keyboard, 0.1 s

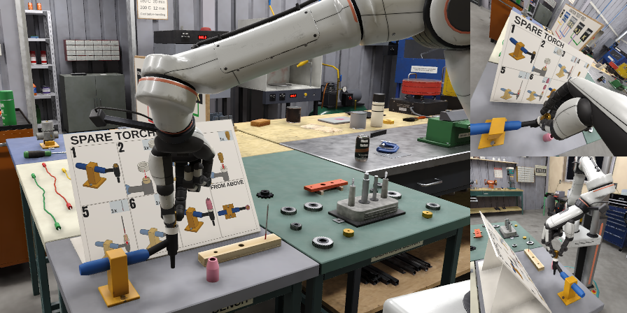R -120 317 775, -2 100 0, 2 0 100, 8, tips 22 52 177, 34 81 179, 8 81 177, -14 61 80, -31 59 72. Base. Camera 459, 0 25 97, 100 -1 0

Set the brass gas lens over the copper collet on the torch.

> w1 x8 thumb -1 -2 1
